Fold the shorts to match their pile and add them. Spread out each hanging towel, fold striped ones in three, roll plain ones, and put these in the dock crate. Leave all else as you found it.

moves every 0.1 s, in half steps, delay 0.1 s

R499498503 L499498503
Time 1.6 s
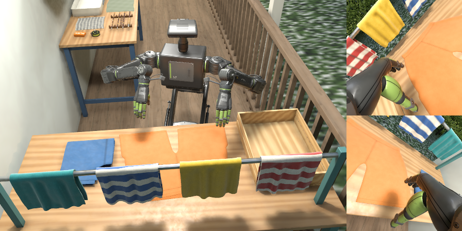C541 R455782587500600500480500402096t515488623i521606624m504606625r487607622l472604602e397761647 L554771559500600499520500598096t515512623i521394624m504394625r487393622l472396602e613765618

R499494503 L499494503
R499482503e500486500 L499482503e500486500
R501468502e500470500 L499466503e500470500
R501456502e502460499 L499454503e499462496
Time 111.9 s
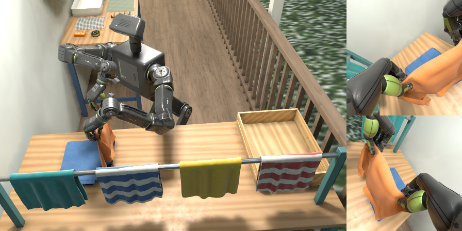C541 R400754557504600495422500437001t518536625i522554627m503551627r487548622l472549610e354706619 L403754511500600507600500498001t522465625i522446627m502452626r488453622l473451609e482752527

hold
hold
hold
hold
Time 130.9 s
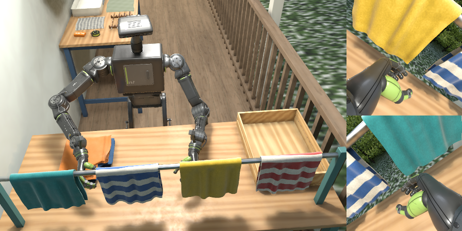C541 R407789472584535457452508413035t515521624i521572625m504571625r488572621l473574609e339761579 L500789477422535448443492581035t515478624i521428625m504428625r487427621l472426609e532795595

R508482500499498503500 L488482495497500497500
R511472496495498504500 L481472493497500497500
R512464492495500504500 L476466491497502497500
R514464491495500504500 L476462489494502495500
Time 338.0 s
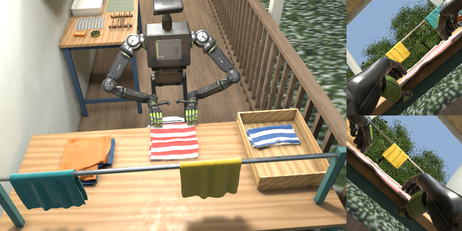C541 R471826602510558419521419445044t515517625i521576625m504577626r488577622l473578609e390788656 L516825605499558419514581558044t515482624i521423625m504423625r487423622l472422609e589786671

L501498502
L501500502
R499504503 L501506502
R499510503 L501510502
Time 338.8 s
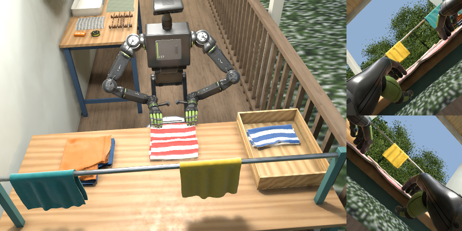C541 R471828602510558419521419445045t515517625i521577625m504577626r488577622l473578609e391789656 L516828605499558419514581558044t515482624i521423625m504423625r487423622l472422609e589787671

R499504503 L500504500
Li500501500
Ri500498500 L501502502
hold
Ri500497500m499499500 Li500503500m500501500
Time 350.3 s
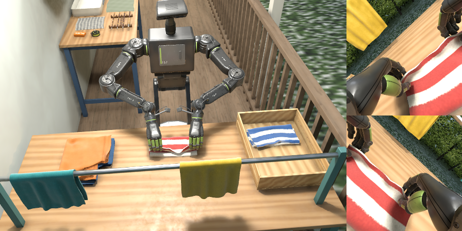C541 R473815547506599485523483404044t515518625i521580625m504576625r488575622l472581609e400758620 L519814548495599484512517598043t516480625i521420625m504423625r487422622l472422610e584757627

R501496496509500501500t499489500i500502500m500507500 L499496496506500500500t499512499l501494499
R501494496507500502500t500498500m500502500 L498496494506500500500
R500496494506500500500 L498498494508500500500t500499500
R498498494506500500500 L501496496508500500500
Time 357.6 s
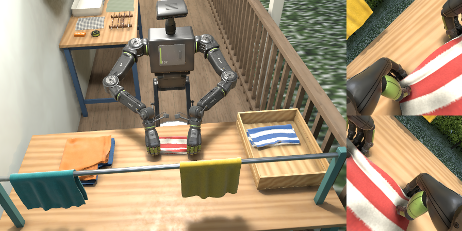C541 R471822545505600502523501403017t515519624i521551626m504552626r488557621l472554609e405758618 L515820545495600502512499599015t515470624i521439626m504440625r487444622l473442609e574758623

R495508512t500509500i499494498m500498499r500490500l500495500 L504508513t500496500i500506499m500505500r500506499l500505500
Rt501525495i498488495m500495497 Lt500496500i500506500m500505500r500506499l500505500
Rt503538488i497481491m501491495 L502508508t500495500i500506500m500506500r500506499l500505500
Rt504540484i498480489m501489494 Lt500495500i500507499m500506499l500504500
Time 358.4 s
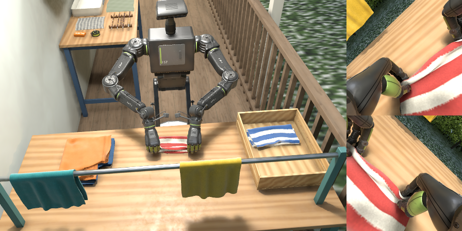C541 R471822547505600503523502403000t516531623i521546624m505544624r488547621l472549609e404758618 L515820546494600502512499599005t515466625i521447627m504446626r487452621l472451609e575758623

Lt505458478i497525488m501514493
Rt503536483
Li497525488
hold
R499506503
R499500504 L501502504i497526488
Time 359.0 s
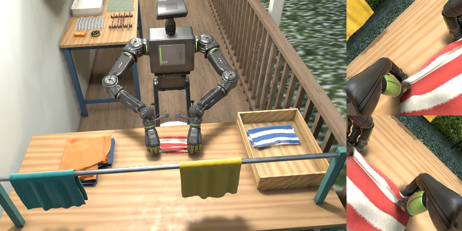C541 R471822547505600503523502403000t516532623i521546624m505544624r488547621l472549609e404758618 L515820546494600501512499599001t515463625i521447627m504447626r487453621l472451609e575758623

R499492504498500501500 L500494506499500498500
R502480506496500499500 L497480509
R502466508494500500500 L495468512497500499500
R502456508494500500500 L495460512496500499500
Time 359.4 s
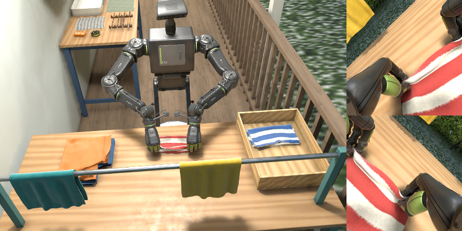C541 R471818547505600500523499403000t516534623i521547625m505544624r488547621l472549609e402757619 L515817547495600501512500599000t515463625i522447626m504448625r487453621l472451609e576757624

R502456508494500500500 L497458511496500499500
R501458510494500500500 L498458513494500500500
R499460511494500500500 L498460515493500498500
R500460513494500500500 L500460515493500498500
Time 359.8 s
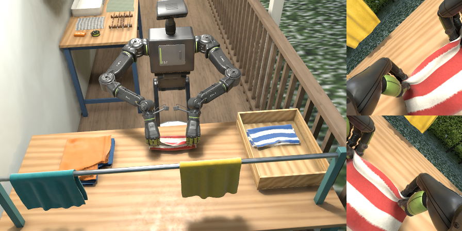C541 R471808549505600495523494403000t516534623i521547625m505544624r488547621l472549609e399754619 L514807550497600495511505599000t515463625i522447626m504448626r487453621l472451609e579753624

R500460515494500500500 L499460517494500500500
R499462517494500500500e489482504 L500462519494502500500e513480502
R501462516494500500500e487480504 L500462519494500500500
R500468515496500499500 L499468517496500499500
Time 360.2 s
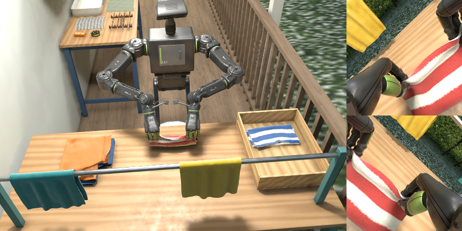C541 R471801551505599490523489403000t516534623i521547625m505544624r488547621l472549609e396750621 L514800553496600491512509599000t515463625i522447626m504448626r487453621l472451609e583749625

R500476513 L500478513
R500486508498500501500 L500486506498500501500
hold
R501498502500500500500
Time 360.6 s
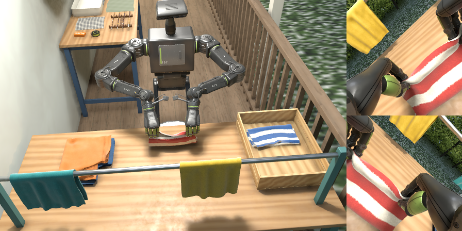C541 R471798553505599489523488403000t516534623i521547625m505544624r488547621l472549609e395749621 L514797555496599490512511599000t515463625i522447626m504448626r487453621l472451609e584748626

hold
R501496502
R504488505498502501500 L503488503498502501500
R509474508498504501500 L508474504498504501500
R515458514496506501500 L516458503496508501500
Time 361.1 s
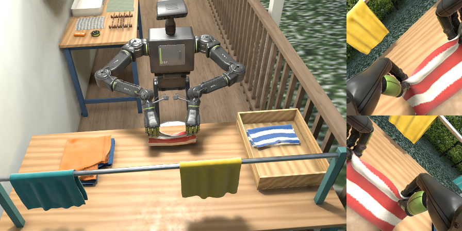C541 R471796553505599488522487403000t516534623i521547625m505544624r488547621l472549609e395748621 L514795555496599489513512598000t515463625i522447626m504448626r487453621l472451609e585747626

R520446517494510502500 L521446502494510502500
R525440519494512500500 L524440503494512500500
R527442519494512500500 L524440503494512500500
R527442521494512502500e528470483 L526444502494512502500e527474519
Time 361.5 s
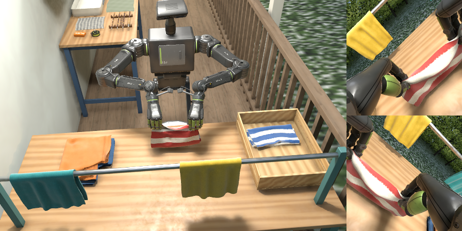C541 R476784557504599483514483402000t516534623i521547625m505544624r488547621l472549609e399744618 L519783555495599485521516596000t515463625i522447626m504448626r487453621l472451609e591743630

R530444522494512502500e533468484 L528446502492512502500e529476518
R532448523494514502500e537470484 L530446503492514502500e530482522
R536450527492516502500 L530446503492516502500e526486523
R536450527492516502500 L532450501492516502500e526486523
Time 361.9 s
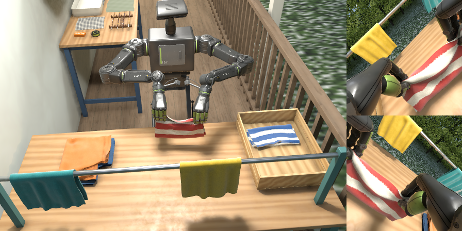C541 R483772561500598478503478402000t516534623i521547625m505544624r488547621l472549609e407737615 L525772555491598480531521593000t516463624i522447626m504449625r487453621l472451609e597738634

R538454528492516502500 L532454503490516503500
R541456529492516500500 L534454502489518504500
R544462533490518501500 L537464503490520501500
R546466532490520503500 L537468503490520501500
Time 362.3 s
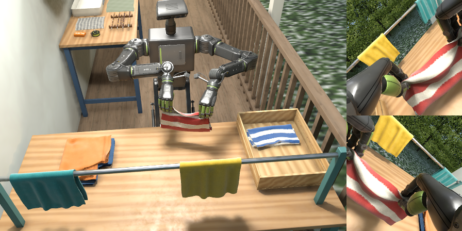C541 R493762568496596471490471405000t516534623i521547625m505544624r488547621l472549609e419732611 L534762554486596474544529585000t516463624i522447626m504449625r487453621l472451609e603737640

R550470533490522503500e583468491 L537472503490520503500
R544480528492518502500e568460498 L532480503490518503500
R532488522492514502500e551460503 L524486503492514502500
R515494514496510499500e530476503 L511494503494508502500t504461479
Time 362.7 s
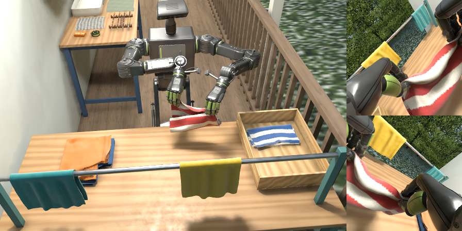C541 R501759572490594467479465408000t515534623i521547625m505544624r488547621l472549609e433725610 L540759554481594471553535577000t516463624i522447626m504449625r487453621l472451609e608738645

R502496506497504499500e513488502 L501496502
R496498501500500500500e504496501
Re502502499
hold
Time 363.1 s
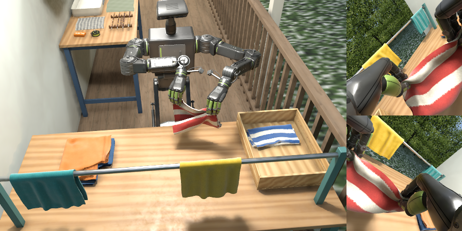C541 R502759573490594466478465409000t515534623i521547625m505544624r488547621l472549609e435723611 L540758554481593470554536576000t516462624i522447626m504449625r487453621l472451609e608738646

hold
B501501502
B504507510
B510517524
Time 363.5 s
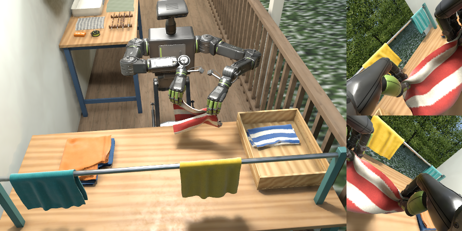C541 R504759573491594466479465409000t515534623i521547625m505544624r488547621l472549609e437723609 L543758555481593470553536577000t516462624i522447626m504449625r487453621l472451609e610738647

R504500501 L504500501500502500500 B516527539
B520537553
B523544562
B526549569
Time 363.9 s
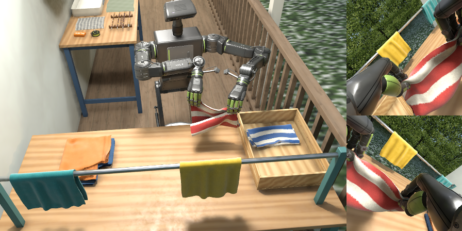C541 R539759568496594465493465407000t515534623i521547625m505544624r488547621l472549609e467723595 L580759557486594468541535584000t516462624i522447626m504449625r487453621l472451609e632738658

B527550571
B526550571
B524546566
B522541559
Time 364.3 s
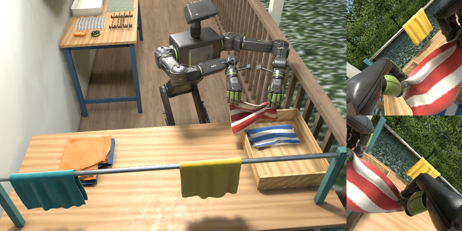C541 R589759573503594465512465407000t515534623i521547625m505544624r488547621l472549609e512723584 L631759570492593465523536591000t515462624i522447626m504449625r487453621l472451609e661738680

B519535549
B514525536
B508514521
hold
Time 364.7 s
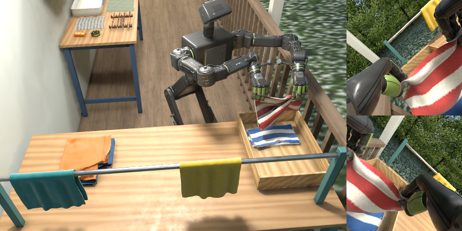C541 R615759580506594465523465409000t515534623i521547625m505544624r488547621l472549609e537723581 L658759582496593464512536593000t515462624i522448626m504449625r487453621l472451609e674738694

hold
L494496500
L503500501500498500500
L509502503
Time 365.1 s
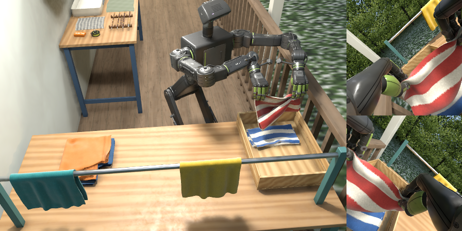C541 R613759579507594466523465409000t515534623i521547625m505544624r488547621l472549609e537723582 L656758581497593464513536593000t515462624i522448626m504449625r487453621l472451609e674738694

hold
hold
hold
hold
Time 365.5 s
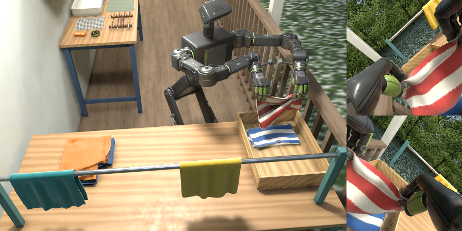C541 R614759580507594466523465409000t515534623i521547625m505544624r488547621l472549609e537723582 L657758582497593464512536593000t515462624i522448626m504449625r487453621l472451609e674738694

hold
hold
hold
hold
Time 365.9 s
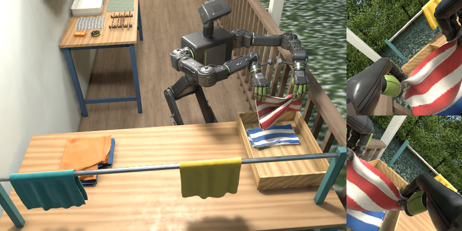C541 R614759580507594466523465409000t515534623i521547625m505544624r488547621l472549609e537723582 L657758582497593464512536593000t515462624i522448626m504449625r487453621l472451609e674738694

hold
hold
hold
hold
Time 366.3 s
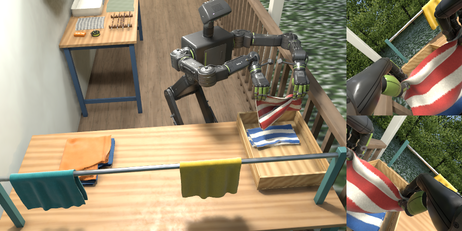C541 R614759580507594466523465409000t515534623i521547625m505544624r488547621l472549609e537723582 L657758582497593464512536593000t515462624i522448626m504449625r487453621l472451609e674738694

hold
hold
hold
hold
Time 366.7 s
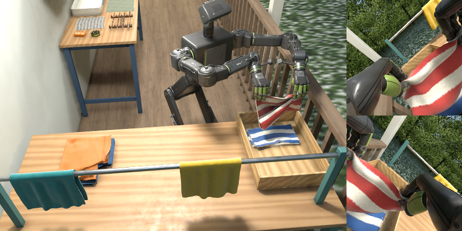C541 R614759580507594466523465409000t515534623i521547625m505544624r488547621l472549609e537723582 L657758582497593464512536593000t515462624i522448626m504449625r487453621l472451609e674738694

hold
R497506499 L497504499
R497514497e498494501 L497512497502500499500
R496522495502500499500e496492499 L496520495
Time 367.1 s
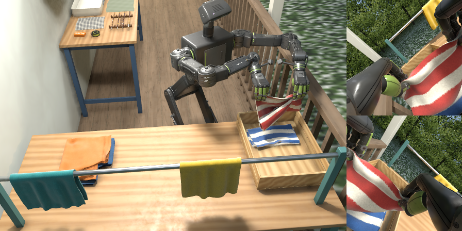C541 R614761579507594466523465409000t515534623i521547625m505544624r488547621l472549609e537723582 L657760581497594465512535593000t515462624i522448626m504449625r487453621l472451609e674739694

R494526494504500501500e495500497 L494524494502500499500
R494532494504500501500e496514495 L493528492504500501500
R494532495e499516496 L495528491
R497530497504500499500 L497528490502500499500
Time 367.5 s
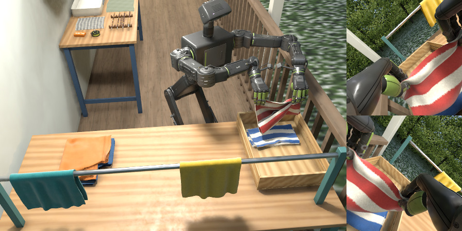C541 R614768578507594468523467408000t515534623i521547625m505544624r488547621l472549609e536724581 L656766579497594467512533594000t515462624i522448626m504449625r487453621l472451609e673740691

R495532497504500501500 L496530493504500499500
R495530497504500501500 L496530493504498501500
R496530499 L496530493504498501500
R497528499504500499500 L496530495504502499500
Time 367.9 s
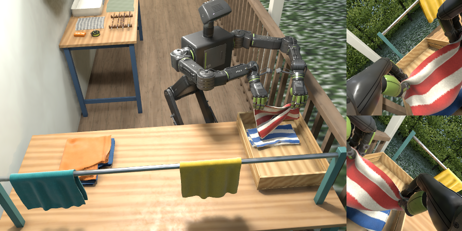C541 R613775577506595471523470407000t515534623i521547625m505544624r488547621l472549609e535729580 L656773578497595470511530595000t515462624i522448626m504449625r487453621l472451609e673743689

R497526503506502500500 L497532497506504498500
R497526509506504500500 L497532499506504500500
R498524515504506501500 L497530499504504501500
R498524520504506501500 L496530499504504501500
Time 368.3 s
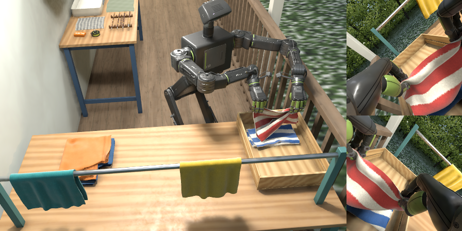C541 R613781579505597475520474406000t515534623i521547625m505544624r488547621l472549609e537733580 L656781577496596474515526595000t515462624i522448626m504449625r487453621l472451609e672746687

R499522523506506500500 L496530499506506500500
R499518525506506500500 L497530499506508500500
R501516523506508500500e520508511 L497530499506508500500
R503516522506508498500 L497530499506508498500
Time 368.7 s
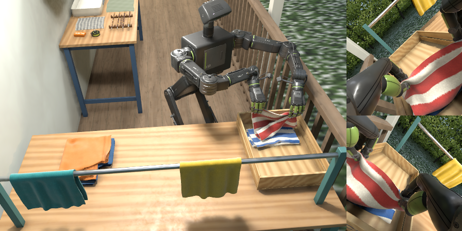C541 R614786584504598479516478404000t515534623i521547625m505544624r488547621l472549609e540736582 L656788577494598479520522596000t515463624i522448626m504449625r487453621l472451609e671749685

R505514522504508499500 L497530497504508499500
R504510520504508501500 L497526497504506499500
R502506514503506501500 L497514499502506499500
R500502508 L498506501
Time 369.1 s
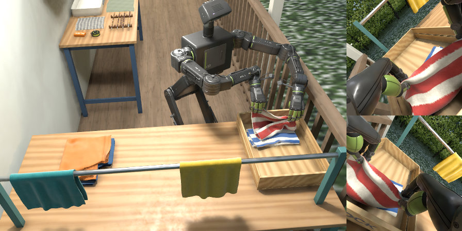C541 R615789589503598481510481402000t515534623i521547625m505544624r488547621l472549609e544738584 L656794576494598482525519595000t515463624i522448626m504449625r487453621l472451609e670751683

hold
hold
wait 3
R497498499
hold
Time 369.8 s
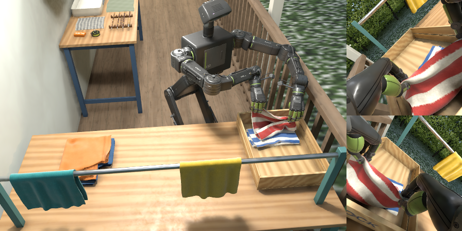C541 R615789588503598481510481402000t515534623i521547625m505544624r488547621l472549609e544738584 L656794576494598482525519595000t515463624i522448626m504449625r487453621l472451609e670751683

hold
hold
R495490504497502499500e503488503 L494492502e499500498
R492480509494504500500e508476506 L492486507498500501500e504490505
R490470514490504501500e514460512 L490478509496502501500
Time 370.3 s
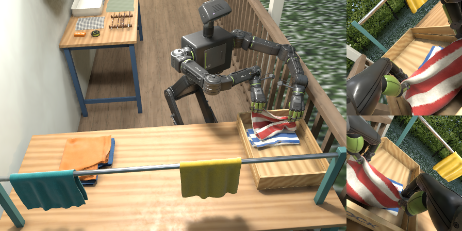C541 R615788588503598480509480403000t515534623i521547625m505544624r488547621l472549609e545736585 L656794576494598482525519595000t515463624i522448626m504449625r487453621l472451609e670750683

R489464518488504502500e515456514 L489472512494502500500
R489462518487504500500e518462517 L487470512494502500500
R489462518487506500500 L487470512494502500500
R489462518488506502500 L487470510494504500500
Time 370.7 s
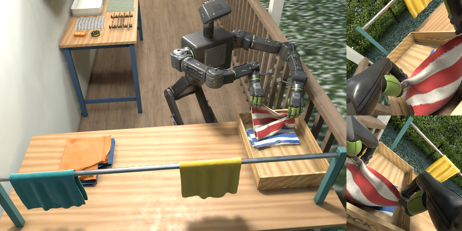C541 R613780592502596471506471405000t515534623i521547625m505544624r488547621l472549609e548728588 L654788579493597477526524594000t515462624i522448626m504449625r487453621l472451609e672749687

R490462516488504502500e514466519 L489472512494504500500
R492470513488504502500e513456521 L488476510494502502500
R492478509492504500500e510464518 L492482507
R494488506e505484509 L495490504
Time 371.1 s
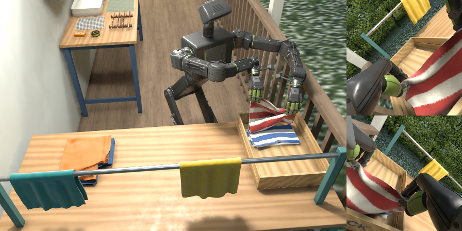C541 R612774594500593462503462407000t515534623i521547625m505544624r488547621l472549609e551720592 L652783581492596473528528592000t515462624i522448626m504449625r487453621l472451609e672748690

R494494502e501494504 L496496501
R497498499500500500500
R497498499 L496496501
hold
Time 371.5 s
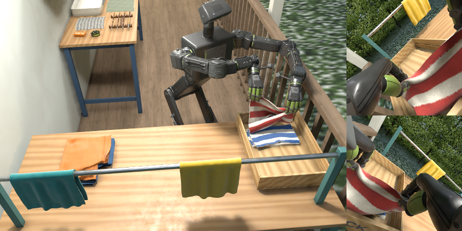C541 R611773594499592462503462408000t515534623i521547625m505544624r488547621l472549609e551719592 L652783581492596473528528592000t515462624i522448626m504449625r487453621l472451609e672748690

hold
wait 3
R498504501 L496502501
R498512501502500499500 L496508501
R498520501e502526493 L497516499502500499500
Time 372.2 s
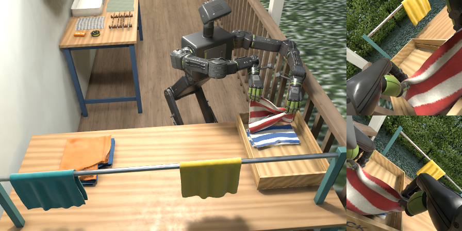C541 R611774594499593462503462407000t515534623i521547625m505544624r488547621l472549609e551720592 L652783581492596473528528592000t515462624i522448626m504449625r487453621l472451609e672748690

R497526499504500499500e499532490 L497520499504500499500
R497530499506498498500e500530492 L496524499
R497530499506498498500e497532490 L496526499504500499500
R498528501506500500500e500530494 L497524499504500499500
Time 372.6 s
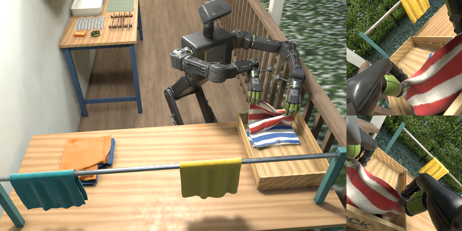C541 R612780594500594465503465406000t515534623i521547625m505544624r488547621l472549609e551727590 L652789581492597475528526592000t515462624i522448626m504449625r487453621l472451609e672750689

R500526500506500500500 L497526499506500498500
R501524496506500498500 L499526496
R502522493506500498500 L498528492504500499500
R503516491 L500524485506500498500
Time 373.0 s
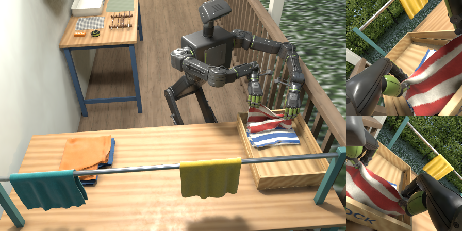C541 R612786594501595470503470405000t515534623i521547625m505544624r488547621l472549609e550731589 L652795580493597479528523593000t515462624i522448626m504449625r487453621l472451609e671752686

R507510487504500499500 L502520480
R507510483504500499500 L504520480504500499500
R507508483504500499500 L504518478504500499500
R507508483504500499500 L504516478504500499500
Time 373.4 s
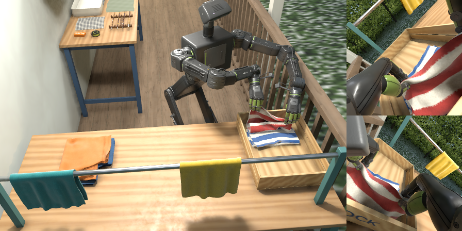C541 R614789591501596473503473404000t515534623i521547625m505544624r488547621l472549609e550733588 L653800576493598482528519594000t515463624i522448626m504449625r487453621l472451609e669754680

R505508482504500499500 L503516476504500499500
R504508478506500498500 L503516476504500499500
R503510476 L503516476504500499500
R503510476504500499500 L504516478506500498500
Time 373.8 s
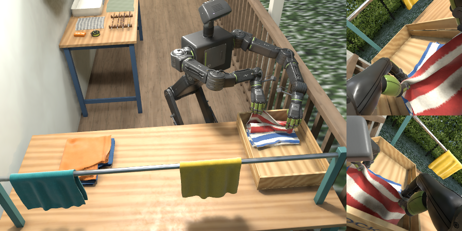C541 R616791586502597476503476403000t515534623i521547625m505544624r488547621l472549609e548734586 L654804570494599485529516594000t515463624i522448626m504449625r487453621l472451609e665756674

R502512474504500499500 L504516478
R500510473506500498500 L504512478504500499500
R500510473 L502512479504500499500
R499506477504500499500 L501508483504500499500
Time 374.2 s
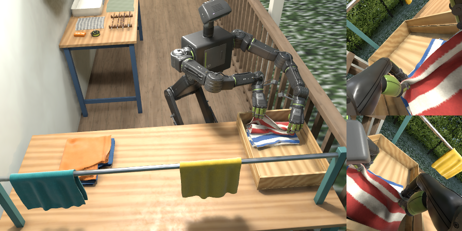C541 R617794580502598480502479402000t515534623i521547625m505544624r488547621l472549609e546736585 L656808565494599489529512595000t515463624i522448626m504449625r487453621l472451609e661757667

R499504484 L499504490
Re497498499 L499500496
hold
hold
